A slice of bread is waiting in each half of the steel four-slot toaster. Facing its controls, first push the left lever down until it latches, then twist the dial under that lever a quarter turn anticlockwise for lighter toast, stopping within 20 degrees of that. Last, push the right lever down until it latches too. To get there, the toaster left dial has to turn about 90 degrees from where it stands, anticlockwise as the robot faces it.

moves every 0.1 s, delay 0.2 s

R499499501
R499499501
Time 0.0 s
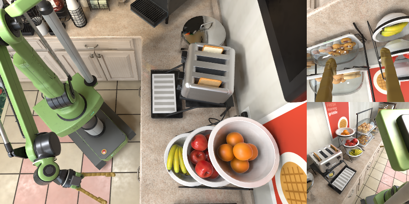C568 R454736239580556479524502597096e357644377

Re507494476
Re508490474
Re509486472
R498500500e510484470
R498500501e511481468
Re511479467
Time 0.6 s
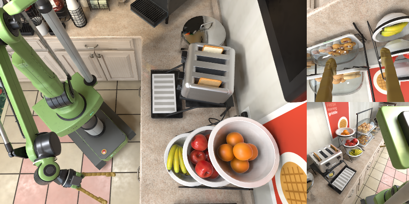C568 R454736239580556479524502597096e357639375

Re512478465
Re512478464
Re512478464
Re513479463
Re513481464
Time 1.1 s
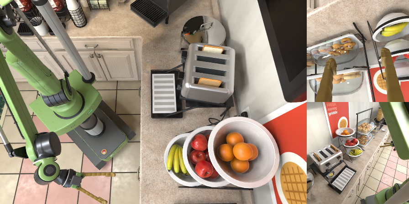C568 R454736239580556479524502597096e360628368

Re512483465
R499498501e512486467
Re511489470
R498498501
Re509496476
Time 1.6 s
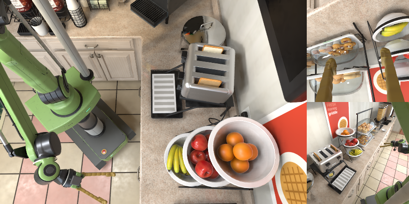C568 R454736239580556479524502597096e362619361

hold
hold
hold
hold
R502500506498499501460
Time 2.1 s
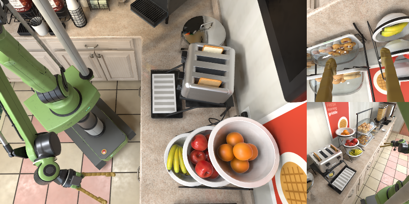C568 R454736239580556479524502597096e362618360

R506504511495498502460
R509507517492497503460
R511509521491496503460
R515510525489495504460
R518513528488496504460
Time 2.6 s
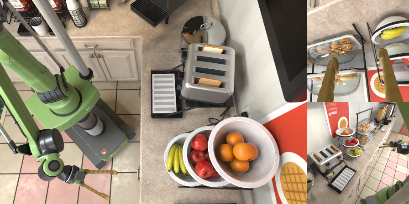C568 R457739244579557477521511597078e361618362

R520514532488496505460
R521515535487495505460
R522515537486495506460
R523515539485494506462
R523515541485493507500
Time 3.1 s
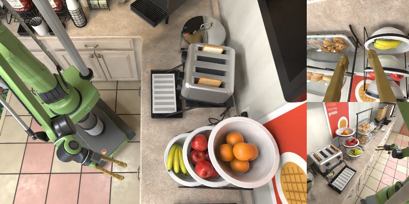C568 R468747260576558469511535593033e360618365

R523515543485492507500
R523513542485492507500
R523512542485493506500
R522510541485494506500
R522509541486495506500
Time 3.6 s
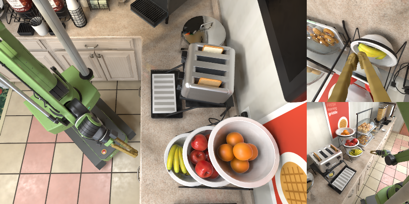C568 R481756281572557461495560580000e363618362

R521508540487496505500
R520507540487496505500
R520505539487496505500
R519503540487497505500
R518502540487498506500
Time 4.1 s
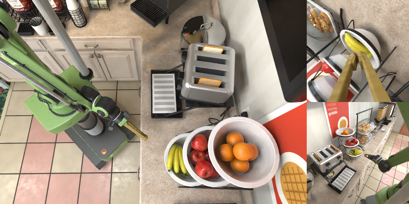C568 R492761301570552452483578560000e376619359

R518500541487498506500
R516498542487499506500
R516496544487499506500
R516493547487500507500
R515490549487500508500
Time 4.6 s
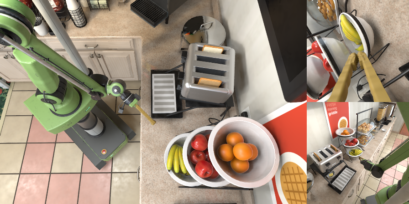C568 R502761322567546441474588539000e390622365

R515486550487501508500
R514484551488502508500
R513481552489503507500
R512478551490504507500
R513476549491505506500
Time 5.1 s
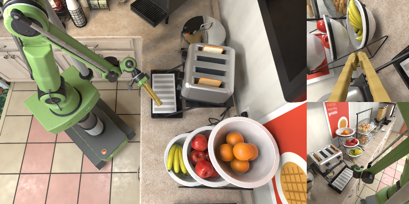C568 R510754348559539429461590518000e396624376

R513474548492505505500
R514471547494504505500
R514469545495503504500
R515468543496501503500
R517466542498499503500
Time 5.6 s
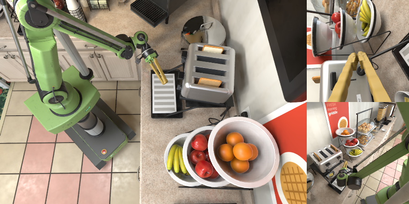C568 R517740374548535420453588509000e398626385

R518466539499498503500
R519466535499497503500
R521469533499496502500
R521472529499495501500
R520476524499495501500
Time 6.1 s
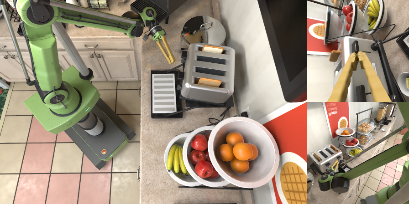C568 R527723394548536420447585506000e397626388

R518481519500496501500
R512488512500497500500
R504495506
hold
hold
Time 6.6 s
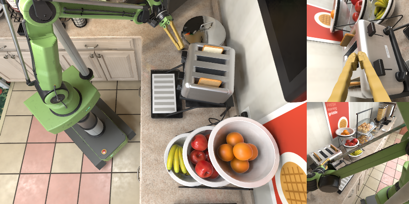C568 R536713404552536423445584503000e398626389

hold
hold
hold
R498499502
hold
hold
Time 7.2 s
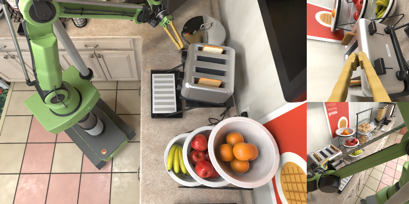C568 R536713404552536423446584502000e398626389

hold
R503503501
R506507501
R509512501
R509516501
R508518501
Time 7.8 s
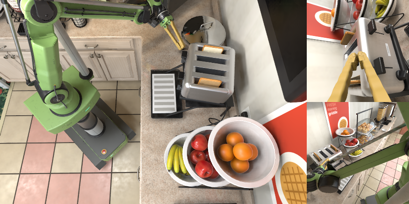C568 R538715404552536423446584502000e400628391

R505519501
R502517501
R500517501
R499519501
R499521501
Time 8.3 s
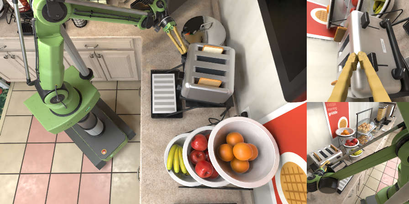C568 R541725404552536423446584502000e407631394

R499523501
R499523501
R499520501
R499517501
R499513501
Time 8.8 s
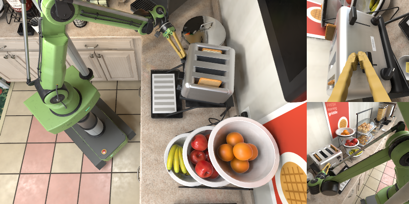C568 R541735404553535423446584502000e412634398

R499512501
R499511501
R499509501
R499508501
hold
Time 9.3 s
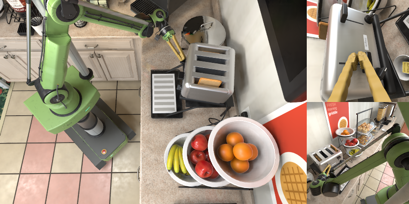C568 R541740404553535423446584502000e414636399

R498498501
R496492502
R487490503
R481490504
R486493504
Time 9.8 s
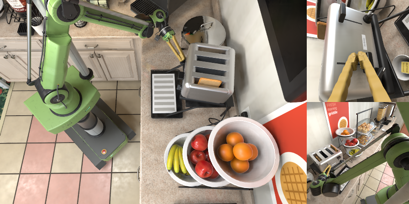C568 R540739404552536423446584502000e412634398

hold
hold
hold
R498501502499496500540
R498503503498492499540
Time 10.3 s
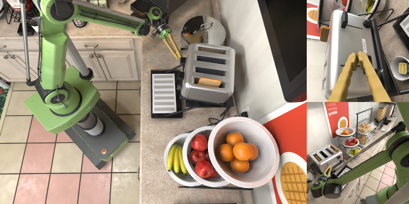C568 R536737405552536423446584502000e410633398

R497504503497488498540
R497505505496486498540
R497506506496484497539
R498507508496483496500
R498508510496482495500
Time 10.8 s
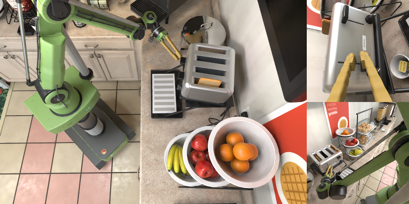C568 R535740407567531432449585488016e406631396

R499509512495482494500
R499510513495482492500
R501511513496483491500
R502512512497484492500
R501513509497485492500
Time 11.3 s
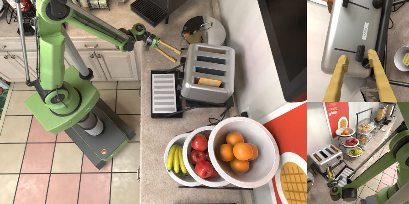C568 R535745412588516456467588467043e409633398

R501514506498487493500
R502515504499490494500
R502513501499492495500
R501511500499494497500
R500506500500497499500
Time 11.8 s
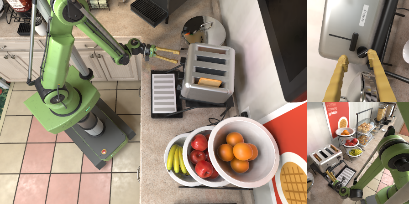C568 R536752415597502477488590458043e421641402

hold
R499499501500500500500
hold
R500500500
R504500500
R509499499
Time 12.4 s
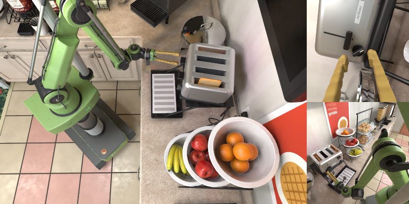C568 R537754415598500481492590457043e424642402

R513499498
R514499498
R513500499
R510500499
R505500500
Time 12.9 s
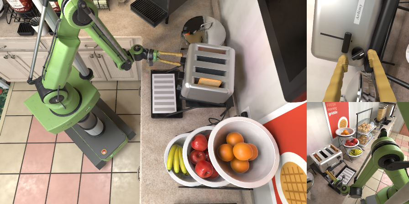C568 R543754413598500481492590457043e426643401

hold
R499499501
hold
R499499501500500500460
R499500502500500500460
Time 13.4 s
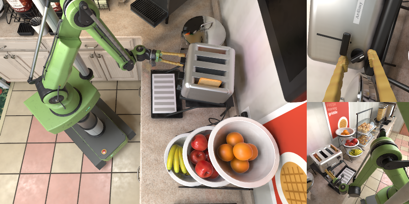C568 R545754412598500481492590457043e427643400

R499500502500500500460
R499499501500500500462
hold
hold
R499499501499500500500
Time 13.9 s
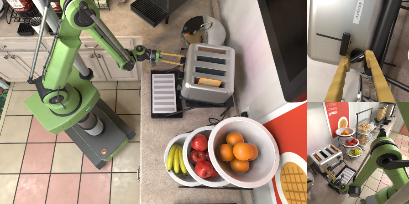C568 R545754413598500481492590457031e427643400

R499499501494500501500
R499499501488500502500
R499499501479500504500
R499499501472500505500
R499499500466500506500
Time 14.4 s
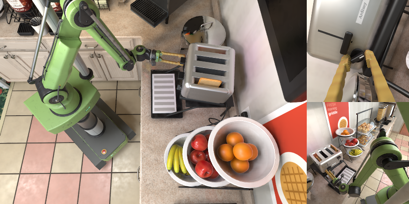C568 R545755413598500481489581442031e427643400

R499499500462500507500
R499499500461500507500
R499499499461500507500
R498499499461500507500
R498499499462500507500
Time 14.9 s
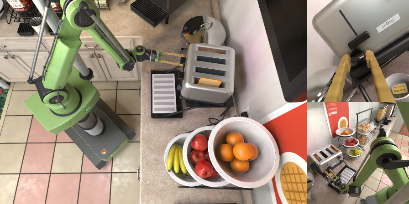C568 R545755412598500481482525405031e427643400

R498499499465500507500
R498499499469500506500
R498499499475500505500
R498499499483499503500
R498499499491499502500
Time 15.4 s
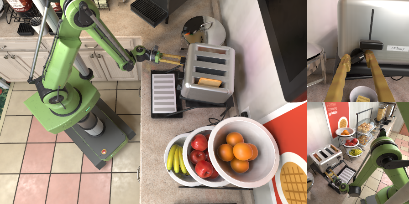C568 R545755412598501481482465408031e427643400

hold
hold
R499499500500500500500
hold
hold
hold
R499499500500500500500
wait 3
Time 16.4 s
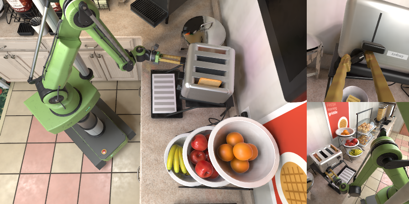C568 R545755411598501481484456412031e427643399

R499499500501500500510
R499499500501500500509
hold
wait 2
R496499502
R492499502
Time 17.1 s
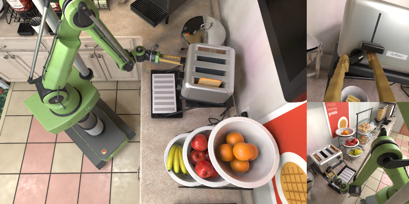C568 R545755411598501481484457411040e427643399

R488500503
R483500504
R482498503500502502500
R482496500499506505500
R484493495497510507500
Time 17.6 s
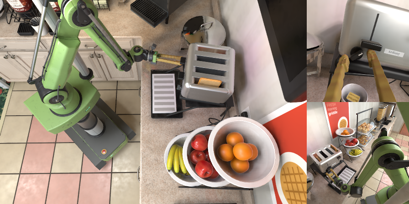C568 R539755412598501481484457411040e424641400

R486488492496511507500
R487484488494512507500
R488480485492514508500
R490477483491515508500
R491474482491515508500
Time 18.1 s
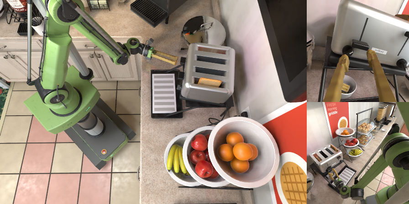C568 R532749407592511463474448419040e410633397

R491473480491514508500
R492472479491515509500
R494472477491515509500
R495472477491515509500
R496473477491514510500
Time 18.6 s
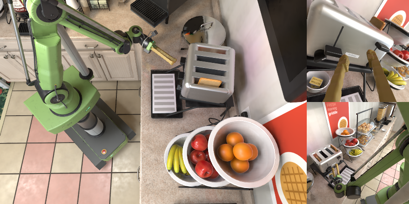C568 R528735396576518438465431437040e399627390

R497474477492513510500
R499477476493512510500
R501480477494511510500
R503484478495510509500
R505489478496508508500
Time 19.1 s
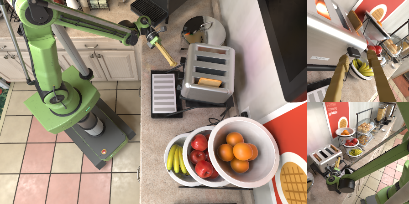C568 R526722383555522419467417455040e397625385

R507494481497506507500
R507497485498505506500
R504498491499503504500
R501499496
hold
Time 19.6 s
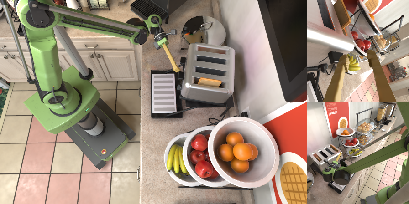C568 R530718373541524412474411463040e400626383

hold
hold
hold
R502501501500500500460
R506503501
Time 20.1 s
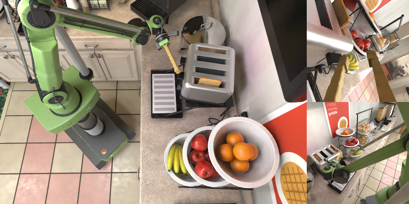C568 R530718372541524412474411463040e400626383

R509506500
R510509499
R507514499
R504517500
R501520501
